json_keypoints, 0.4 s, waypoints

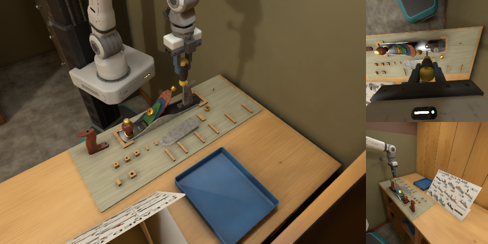R 516 -58 1033, 1 -1 -100, 29 96 0, 31. Camera 893 -594 1510, -38 54 -75, 81 58 1
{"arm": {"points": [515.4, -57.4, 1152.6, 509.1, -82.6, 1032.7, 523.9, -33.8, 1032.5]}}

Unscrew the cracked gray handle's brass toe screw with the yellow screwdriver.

{"arm": {"points": [499.2, -53.0, 1150.9, 494.4, -73.4, 1031.0, 506.9, -33.8, 1030.9]}}
